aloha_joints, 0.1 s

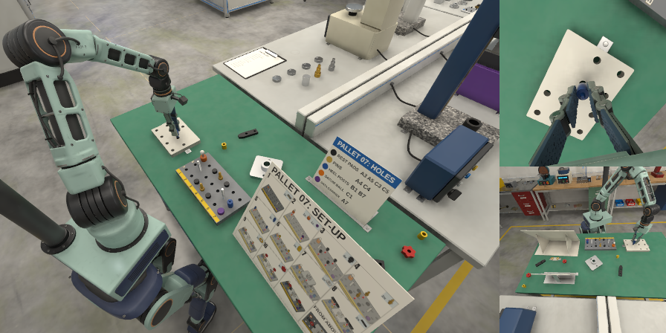R joints -53 32 -42 107 27 52 67, 470 164 928, 0 0 -100, -93 -36 0, 19. Torso joints 335. Base. Camera -94 -503 1655, 56 31 -77, 47 -88 -2
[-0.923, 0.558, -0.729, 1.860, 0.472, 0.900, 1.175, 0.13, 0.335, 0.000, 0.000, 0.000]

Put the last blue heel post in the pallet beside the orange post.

[-0.944, 0.470, -0.776, 1.899, 0.409, 0.936, 1.180, 0.00, 0.335, 0.000, 0.000, 0.000]
